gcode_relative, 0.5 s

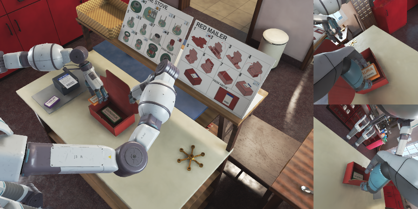R 704 -168 238, 14 40 -91, -93 37 2, 21, tips 21 29 153, 22 87 155, 9 55 93. L 618 82 136, -1 -1 -100, -2 100 -1, 50, tips 21 -21 153, 30 -91 155, 6 -92 154. Base. Camera 85 -883 1302, 47 45 -76, 69 -73 0

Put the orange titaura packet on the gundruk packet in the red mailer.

T2 G91 G1 X15.7 Y-69.8 Z-9.4 A-0.5 B-0.2 C-1.5 S35.3
